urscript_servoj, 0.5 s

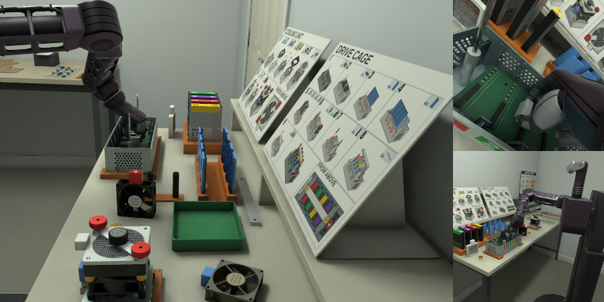R joints 99 6 -126 101 57 -73 129, 497 20 59, 0 1 -100, 93 -36 -1, 13, tips 12 21 104, 12 55 105, 5 38 53, -9 36 47, -19 36 43. Torso joints 648. Base. Camera 244 -1042 458, 43 82 -37, 89 -44 6
servoj([1.7242, 0.1071, -2.1990, 1.7695, 0.9964, -1.2751, 2.2518])
rq_move(213)
set_thumb([0.012, 0.021, 0.104])
set_index([0.012, 0.055, 0.105])
set_middle([0.005, 0.038, 0.053])
set_ring([-0.009, 0.036, 0.047])
set_little([-0.019, 0.036, 0.043])
set_torso([0.648])
set_base([0.000, 0.000, 0.0000])

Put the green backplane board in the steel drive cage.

servoj([1.6722, 0.0967, -2.2159, 1.7403, 0.9499, -1.2684, 2.2721])
rq_move(255)
set_thumb([0.014, 0.042, 0.097])
set_index([0.016, 0.035, 0.097])
set_middle([0.005, 0.037, 0.053])
set_ring([-0.009, 0.036, 0.046])
set_little([-0.018, 0.035, 0.043])
set_base([0.000, 0.000, 0.0002])
